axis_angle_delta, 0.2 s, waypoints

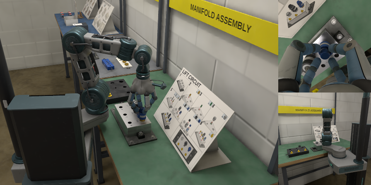R 110 -347 1036, 0 0 -100, -28 96 0, 34, tips 0 -26 157, 26 0 157, 0 27 157, -26 0 157. Base. Camera -922 -248 1701, 87 -7 -49, -7 -100 1

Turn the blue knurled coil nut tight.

position: 0.0 -0.1 0.0; rotation: 0.00 0.00 1.00 24.0; gripper: 3.3; thumb: 0.0 0.1 0.0; index: 0.1 0.0 0.0; middle: 0.0 -0.1 0.0; ring: 0.0 0.0 0.0
base: 0.0 0.0 0.0
